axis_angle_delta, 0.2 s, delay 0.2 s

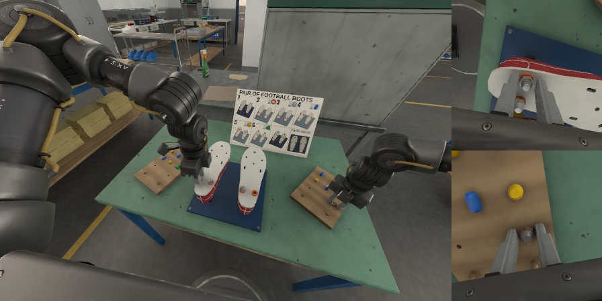R 468 -365 30, 0 0 -100, -65 -76 0, 25. L 410 150 170, 0 0 -100, 100 -5 0, 24. Base. Camera 131 13 594, 70 12 -71, 16 -99 0

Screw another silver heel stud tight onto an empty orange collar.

right position: 0.0 0.0 0.0
left position: 0.0 0.0 0.0; rotation: 0.00 0.00 1.00 40.0; gripper: 0.0
base: 0.0 0.0 0.0
